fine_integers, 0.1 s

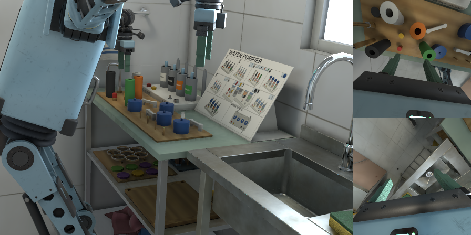R 333 -371 353, -1 0 -100, 42 91 0, 110. L 260 479 161, 1 -1 -100, 21 -98 1, 62. Base. Camera -30 -1491 543, 25 93 -28, 97 -24 6
33343,-37058,35297,-6782,-30624,24,11000,26029,47890,16146,31171,3320,88,6231,0,0,0

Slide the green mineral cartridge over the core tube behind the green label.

33368,-37080,35281,-6782,-30623,22,11000,26891,45733,17579,31173,3306,87,6232,2,1,-1
